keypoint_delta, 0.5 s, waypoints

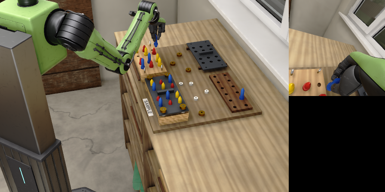R 21 923 1685, 0 100 -1, 44 1 90, 7, tips 15 35 124, 24 57 126, 6 57 126, -10 41 61. Base. Camera 1060, -2 60 80, 100 4 0

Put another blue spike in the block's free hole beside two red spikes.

R483521514502499508494499497t501505499i500497499m500498499r500500501 B500500500
